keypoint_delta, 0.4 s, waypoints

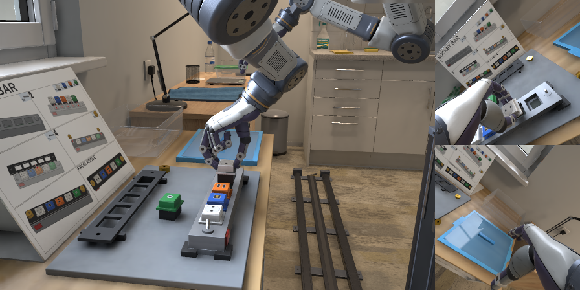R 133 132 1226, 0 100 0, -99 0 14, 96, tips 15 -12 123, 21 106 124, 4 106 125, -13 107 122, -28 104 102. L 18 271 793, 0 100 0, 99 0 -16, 26, tips 15 -25 124, 23 -66 125, 6 -66 125, -10 -42 56, -22 -41 51. Base. Camera 368, 0 28 96, 100 0 0

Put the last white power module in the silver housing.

R500500500 L498504501486501500515501496t501483495i499508498m500509497r500500501l500500500 B500500500
